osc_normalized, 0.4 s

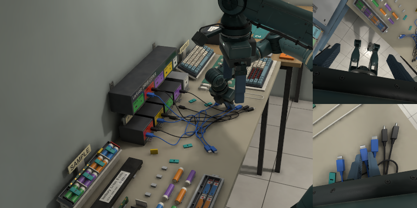R 315 -507 18, -38 -32 -87, -65 76 0, 15. L 454 103 465, 0 0 -100, 0 -100 0, 110. Base. Camera 650 893 915, -1 -85 -52, -100 6 -7

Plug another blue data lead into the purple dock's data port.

[0.005, 0.001, 0.063, 0.001, 0.002, 0.009, 1.00, 0.000, 0.000, 0.000, 0.000, 0.000, 0.000, -1.00, 0.000, 0.000, 0.000]
